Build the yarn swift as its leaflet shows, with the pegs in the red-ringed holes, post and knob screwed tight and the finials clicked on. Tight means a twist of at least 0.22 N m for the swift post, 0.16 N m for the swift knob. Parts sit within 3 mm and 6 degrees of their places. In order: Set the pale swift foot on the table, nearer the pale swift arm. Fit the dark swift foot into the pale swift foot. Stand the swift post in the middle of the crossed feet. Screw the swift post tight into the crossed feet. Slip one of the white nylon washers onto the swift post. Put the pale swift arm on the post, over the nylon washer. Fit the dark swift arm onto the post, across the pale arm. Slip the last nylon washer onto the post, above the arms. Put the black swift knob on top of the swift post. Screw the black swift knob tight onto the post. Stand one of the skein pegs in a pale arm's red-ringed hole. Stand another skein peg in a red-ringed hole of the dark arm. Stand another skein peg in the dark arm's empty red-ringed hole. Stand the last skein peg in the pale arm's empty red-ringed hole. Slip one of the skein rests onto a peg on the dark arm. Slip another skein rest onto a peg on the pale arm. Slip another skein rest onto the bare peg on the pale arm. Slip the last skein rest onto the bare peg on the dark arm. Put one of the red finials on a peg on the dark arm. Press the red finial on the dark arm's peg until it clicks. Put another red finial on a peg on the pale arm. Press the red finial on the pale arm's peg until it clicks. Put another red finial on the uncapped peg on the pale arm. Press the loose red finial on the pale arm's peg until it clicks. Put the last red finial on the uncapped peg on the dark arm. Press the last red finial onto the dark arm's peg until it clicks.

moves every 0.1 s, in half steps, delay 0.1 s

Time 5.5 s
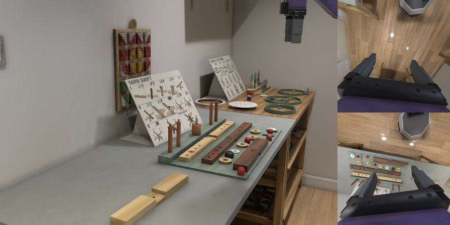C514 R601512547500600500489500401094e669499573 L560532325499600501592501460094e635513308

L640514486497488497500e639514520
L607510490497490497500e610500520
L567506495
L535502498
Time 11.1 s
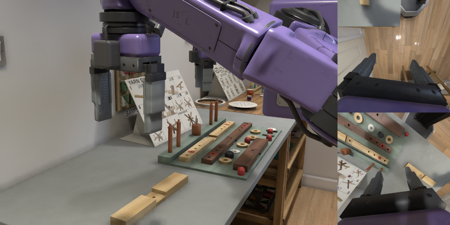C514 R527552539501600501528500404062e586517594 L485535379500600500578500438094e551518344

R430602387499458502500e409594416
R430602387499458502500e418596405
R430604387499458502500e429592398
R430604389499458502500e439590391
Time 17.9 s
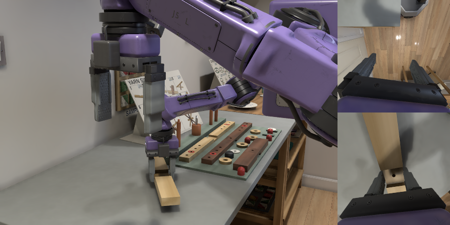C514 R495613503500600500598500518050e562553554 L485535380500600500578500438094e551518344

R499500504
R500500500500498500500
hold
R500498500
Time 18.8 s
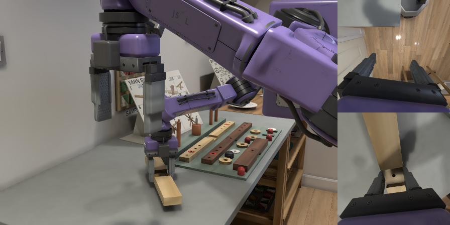C514 R495615504500600500598500522050e562553554 L485535379500600500578500438094e550518344

R500536500
R500528500e505510488
hold
hold
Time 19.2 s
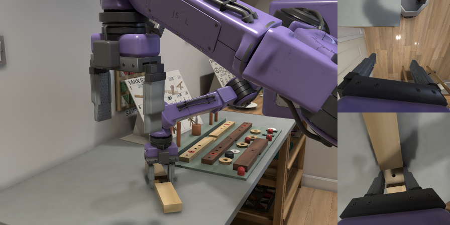C514 R495620504500600500598500522050e563554552 L484535379500600500578500438094e551518344

hold
hold
hold
R500502500500500500512
hold
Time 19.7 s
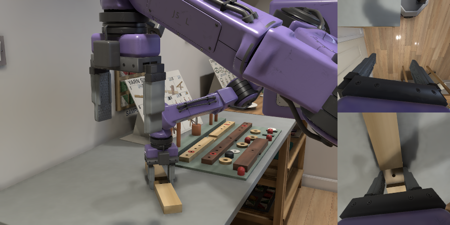C514 R495620504500600500598500522052e563554552 L485535379500600500578500438094e551518344

hold
hold
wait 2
R502480499
R505462503
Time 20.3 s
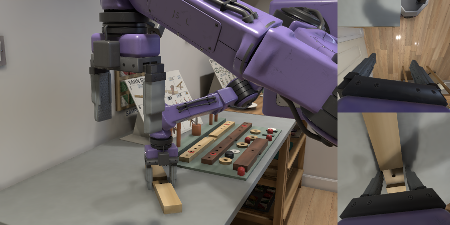C514 R495620504500600500598500522062e563554552 L485535379500600500578500438094e551518344

R526440519500506500500e514490542
R555430538500514500500e535490569
R586436558500522500500e562494590
R609446572500528500500e582492603
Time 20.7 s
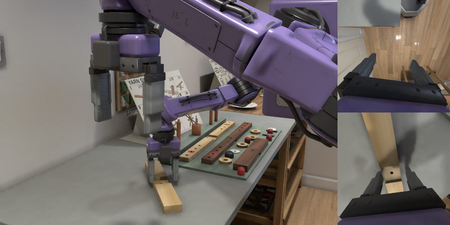C514 R497613506500600500598500520062e564553557 L484535379500600500578500438094e551518344

R624460583499530498500e600488606
R629468585499532498500e609482604
R632472589499534498500e618472597
R634476588499534498500e624464591
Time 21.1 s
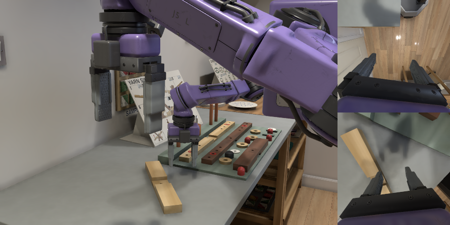C514 R516606518499600500600501504062e582551576 L485535380500600500578500438094e550518344

R634480588499534498500e632454582
R636484587499534496500e638444574
R634490588501534496500e644434566
R635494590501534498500e648418557
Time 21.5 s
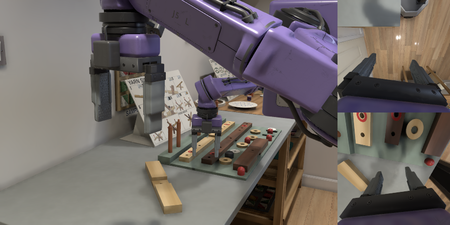C514 R533603530499600500599501488062e597546585 L485535379500600500578500438094e550518344

R635500590501534498500e649402546
R635504590499534498500
R632510589499534498500
R627514584499532498500
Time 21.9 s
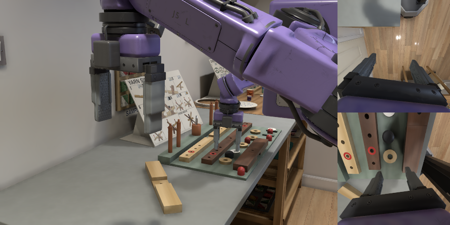C514 R555603544499600500595500469062e624528594 L485535379500600500578500438094e551518344

R606514571500528500500
R583512555500520500500
R552506535500512500500
hold
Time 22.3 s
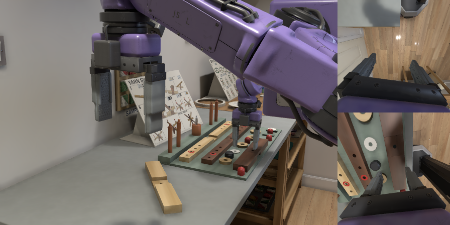C514 R570604554499600500590500457062e635514594 L485535380500600500578500438094e551518344

hold
hold
hold
hold
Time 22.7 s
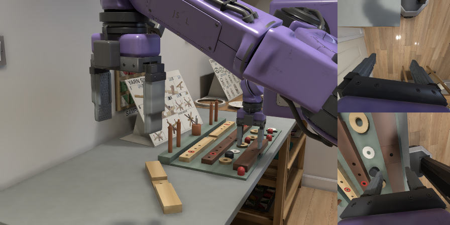C514 R574605556500600500589500454062e637509593 L485535379500600500578500438094e551518344

R502514499
R502530499
R501550498
R501562498502502499500
R501562498
